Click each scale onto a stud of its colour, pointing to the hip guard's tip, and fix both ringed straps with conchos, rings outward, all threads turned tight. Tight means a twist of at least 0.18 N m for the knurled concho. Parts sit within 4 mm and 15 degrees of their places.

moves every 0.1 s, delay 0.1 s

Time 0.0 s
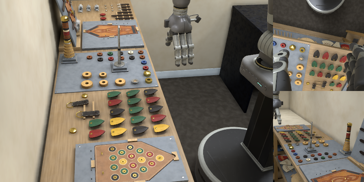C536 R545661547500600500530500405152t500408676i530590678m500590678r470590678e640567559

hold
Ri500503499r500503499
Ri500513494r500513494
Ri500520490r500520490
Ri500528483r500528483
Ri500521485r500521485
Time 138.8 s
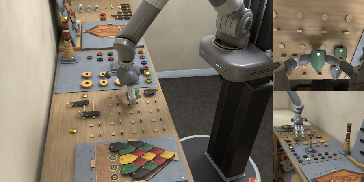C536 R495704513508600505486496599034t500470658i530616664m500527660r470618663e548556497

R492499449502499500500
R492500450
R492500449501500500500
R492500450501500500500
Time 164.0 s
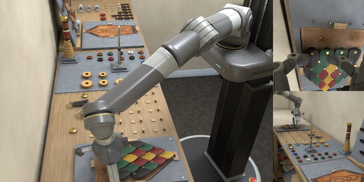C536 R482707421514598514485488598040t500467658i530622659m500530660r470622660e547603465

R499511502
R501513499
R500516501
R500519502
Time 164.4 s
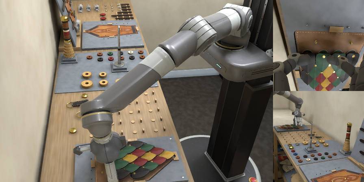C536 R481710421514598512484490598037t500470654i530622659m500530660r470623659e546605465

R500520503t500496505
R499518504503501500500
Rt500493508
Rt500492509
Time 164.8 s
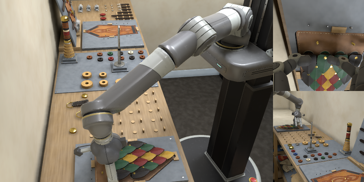C536 R482710420513598511485491598036t500472652i530622659m500531659r470623659e546605465

Rt500491510m500499502
R500510505t500498507i500503498m500496501r500502498
R500497505t500499506m500496501
R498487510t500503502i500500499m500490496r500501499
R494481519502500501500t500513496i500494505m500479490r500498502
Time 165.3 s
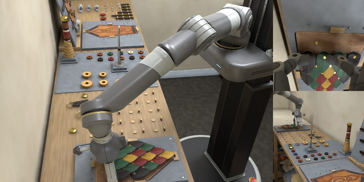C536 R481709421514598512485490598034t500470658i530624658m500527660r470622660e547602465

R489481530500500502500t500518492i500492506m500474486r500494505e506475504
R484490541499500502500t500497502i500503498m500507504r500504496e501474509
R481498548499500502500r500505496e496477512
R479499551499500503500r500505496e493478514
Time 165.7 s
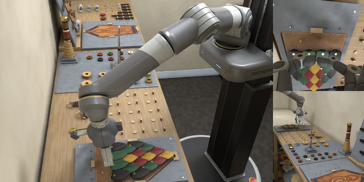C536 R476703436511599512485490598011t500479655i530622660m500514655r470619662e547591469

R480499551499500503500t500495501r500505496
R481500550499500503500
R480500550499500503500
R480500551498500503500
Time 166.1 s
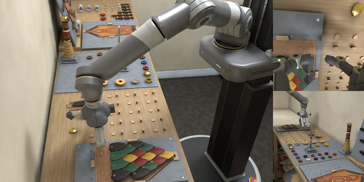C536 R467703458507599509486492599031t500472657i530625657m500526660r470624658e543583476

R480499551498500503500
R480500550499500503500
R480500549499500503500
R480501549499500502500
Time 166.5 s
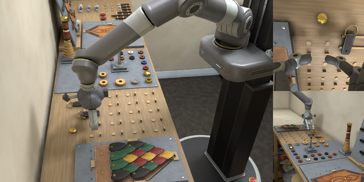C536 R458703480503600507485494599031t500471658i530625657m500526660r470625657e537578486

R482502545499501502500
R486505536499501502500
R491505523499500502500
hold
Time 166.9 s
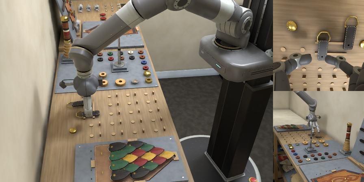C536 R451704498500600505486495599031t500471658i530625657m500526660r470625657e531578494

R500500501
hold
R500500500
R500506500
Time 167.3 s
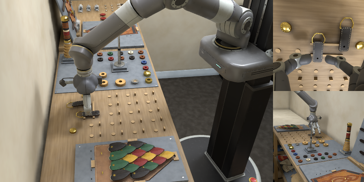C536 R450705499499600504486496599031t500471658i530625657m500526660r470625657e531578494

R501515500
R501520500500501501500
R500518500
R501513500500500500500
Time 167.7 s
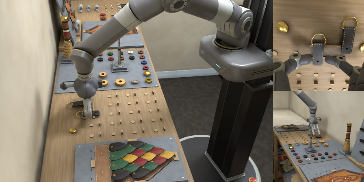C536 R450711499499600504487495599031t500471658i530625657m500526660r470625657e529582493

R500507500
R500504500
hold
hold
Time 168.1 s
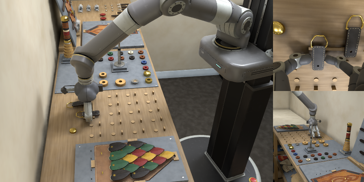C536 R450714499499600504487495599031t500471658i530625657m500526660r470625657e528583493

hold
Rt500510500m500492500
Rt500502500m500498499
Rt500502500i500497502m500498499r500497503
Rt500499500i500499500m500498499r500499500
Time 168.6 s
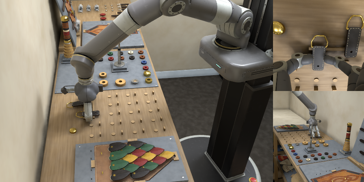C536 R450714499499600504487496599025t500475658i530624658m500523660r470624657e528583493

Ri500498501m500497500r500498502
Ri500496504r500497503
Rt500501499i500497503r500494505
Ri500494505r500497503
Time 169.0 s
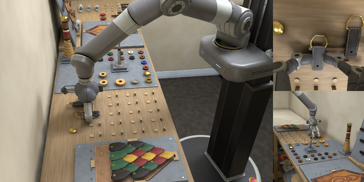C536 R450714499499600504487496599024t500474658i530621660m500522660r470620661e528583493

Rt500502499i500498502r500498501
R500499500m500498499r500498501
R500498501r500497502
R500497501r500497502
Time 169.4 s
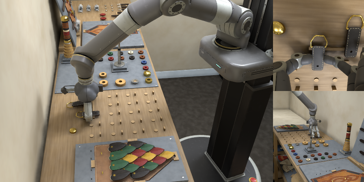C536 R450714499499600504487495599024t500474658i530617663m500522660r470617663e528583493

R501490498
R501477494
R503473484
R506479468
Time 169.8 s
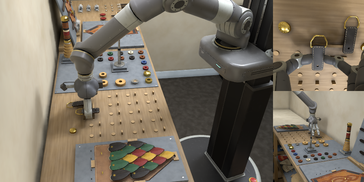C536 R451706496499600504487496599024t500474658i530618663m500522660r470615665e532578492

R508489455
R509496451
R509500451
R508500451
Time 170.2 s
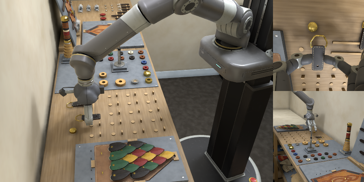C536 R455703475499600505487495599024t500474658i530618663m500522660r470615665e538580484

R508500451
R509500450500500500500
R509500451
R509500451
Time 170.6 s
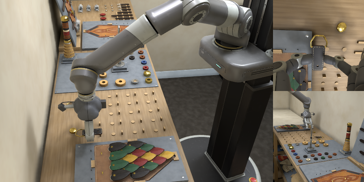C536 R459703454499600505487495599024t500474658i530618663m500522660r470615665e542586476

R509500451
R509500450
R509502451
R509504452500500500500
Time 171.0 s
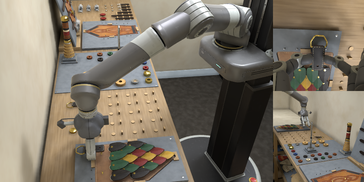C536 R462703432499600505487495599024t500474658i530618663m500522660r470615665e544595469

R508506458
R506509467
R503508480
hold
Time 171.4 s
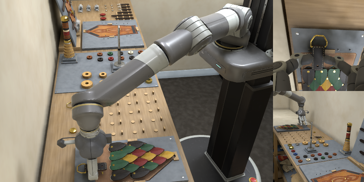C536 R465706417499600506487494599024t500474658i530618663m500522660r470615665e543607467

R499500499
hold
hold
R500503501
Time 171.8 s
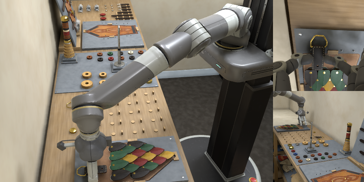C536 R465706417499600505487495599024t500474658i530618663m500522660r470615665e543607467

R501505501500499501500
R501506501
R500504500
hold
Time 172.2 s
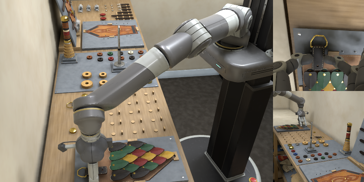C536 R465709417498600505486494599024t500474658i530618663m500522660r470615665e544608466

hold
hold
R500501500
R500503500
R500503500
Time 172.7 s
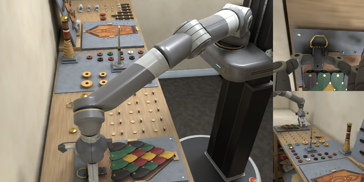C536 R465709417498600505486494599024t500474658i530618663m500522660r470615665e543608466

R500502500
hold
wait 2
R500501500
R500503500
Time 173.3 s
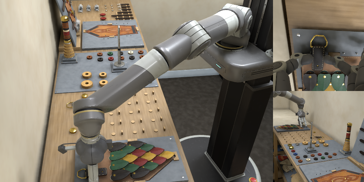C536 R465710417498600505486494599024t500474658i530618663m500522660r470615665e543609466

R500504501
hold
R500501500
hold
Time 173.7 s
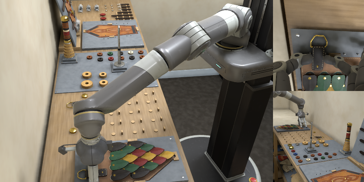C536 R465711417498600505486494599024t500475658i530618663m500522660r470615665e543609466

hold
hold
Rt500501500i500501500m500499499
Rt500501500i500501500m500499500
Rt500498500m500502500
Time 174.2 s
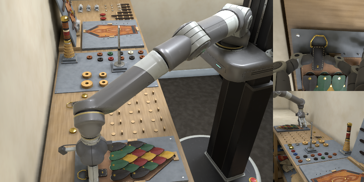C536 R465711417498600505486494599024t500475658i530618663m500522660r470615665e543610466

Rt500497500m500503500
Rt500496500i500499501m500504500
hold
Rt500497500
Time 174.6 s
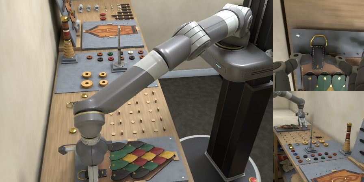C536 R465711417498600505486494599031t500471658i530618663m500525660r470615665e543610466

hold
R500497500
R500491500t500499500m500501500r500501500
R498484506t500501500i500503498r500504497
R496479515i500504496r500506495
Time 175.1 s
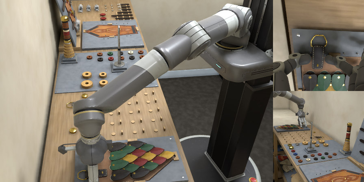C536 R465709417498600505486495599033t500470658i530618663m500526660r470616664e544607466

R492482528i500505495r500506495
R488490541r500506495
R485498550501499500500i500503497
R484500552i500506494e494482512
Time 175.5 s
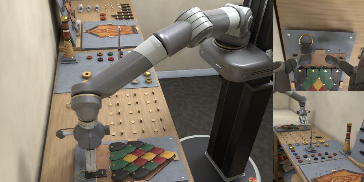C536 R461703431498600505486495599032t500471658i530618663m500526660r470623659e543595471

R485499550501499500500i500507494e493485512
R485499551r500501499e490487514
R485500551501499500500i500503497
R485500551502499500500i500504497
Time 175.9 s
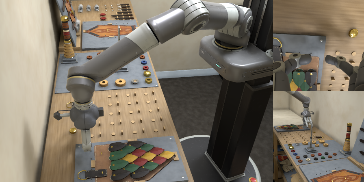C536 R454703454498600506484494599032t500471658i530622659m500526660r470624657e539588477

R485499550502498500500
R485500550
R485500551501499500500
R485500551501499501500
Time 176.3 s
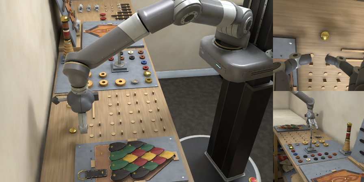C536 R447703476498600508482492598032t500471658i530623658m500526660r470624657e533585485

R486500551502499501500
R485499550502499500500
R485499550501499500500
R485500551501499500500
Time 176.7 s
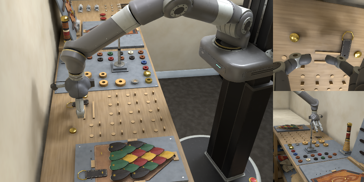C536 R441703499497600510480490597032t500471658i530624658m500526660r470624657e527583495

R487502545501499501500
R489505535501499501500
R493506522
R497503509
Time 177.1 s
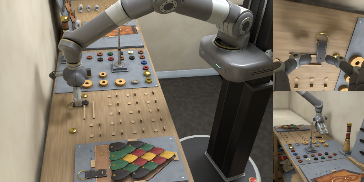C536 R436704516496599510478489597032t500471658i530624658m500526660r470624657e522585502

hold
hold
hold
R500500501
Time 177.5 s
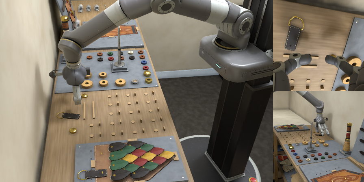C536 R435705517496599511479489597032t500471658i530624658m500526660r470624657e522585502

hold
R500498494500503502500
R499494483499508504500
R497495472498513507500
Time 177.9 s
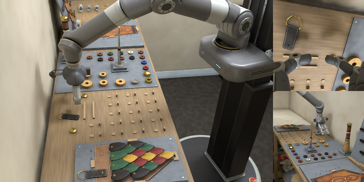C536 R435704516495599510482489598032t500471658i530624658m500526660r470624657e524584500

R494500464497516509500
R491506464496516508500
R487509471496515507500
R488508482497511506500
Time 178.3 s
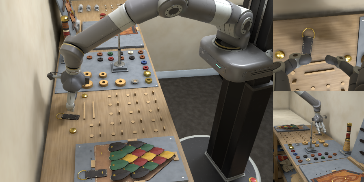C536 R432705501485599508507493600032t500471658i530624658m500526660r470624657e527588492

R494504493
R499500498
hold
hold
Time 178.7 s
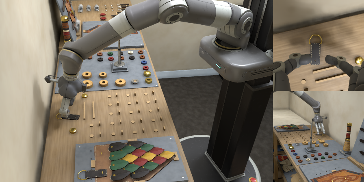C536 R429706498482598507514495599032t500471658i530624658m500526660r470624657e527589491

R502511496499499499500
R504520494499499498500
R503521496
R501516499
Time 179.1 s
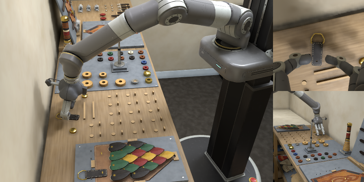C536 R430712496484598506513496599032t500471658i530624658m500526660r470624657e526593490

R500510500
R500506500
R500503500
hold
